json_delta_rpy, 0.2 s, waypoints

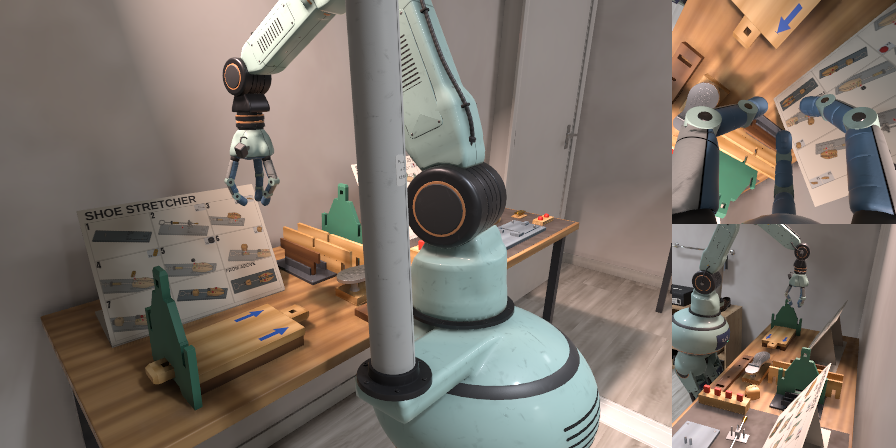R 437 75 284, -1 1 -100, 96 28 0, 37, tips 0 -27 146, 23 13 146, -23 13 146. Base. Camera -367 546 510, 72 -63 -30, -66 -75 -1

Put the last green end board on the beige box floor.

{"arm": {"position": {"x": 23.0, "y": -55.9, "z": 1.1}, "rotation": {"roll": -0.4, "pitch": -0.3, "yaw": -18.4}, "grip": 0.25, "thumb": {"thumb_x": 0.0, "thumb_y": -0.1, "thumb_z": -0.1}, "index": {"index_x": 0.4, "index_y": 0.0, "index_z": 0.0}, "middle": {"middle_x": 0.5, "middle_y": 0.4, "middle_z": 0.0}}, "base": {"forward": 0.1, "left": 0.0, "turn_left": 0.0}}
